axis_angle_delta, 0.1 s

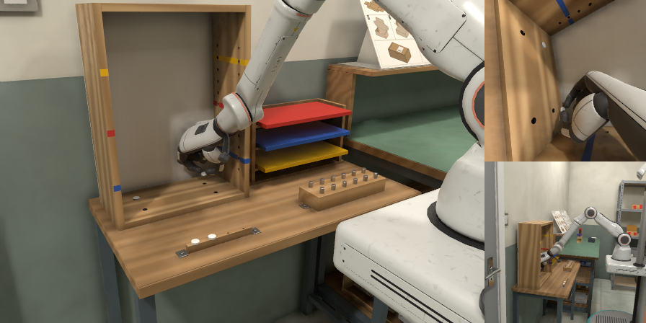R 796 90 47, 37 -34 -87, 76 65 7, 0, tips 24 50 154, 26 81 157, 9 62 100, -14 58 89, -31 56 81. Base. Camera -181 561 480, 80 -49 -35, -52 -85 0

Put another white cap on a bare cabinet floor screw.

position: 0.0 -0.1 -0.6; rotation: 0.13 -0.71 -0.70 0.4; thumb: 0.0 0.2 -0.1; index: 0.0 -0.2 -0.1; middle: 0.0 0.0 0.0; ring: 0.0 0.0 0.0; little: 0.1 0.0 0.1
base: 0.0 0.0 0.0
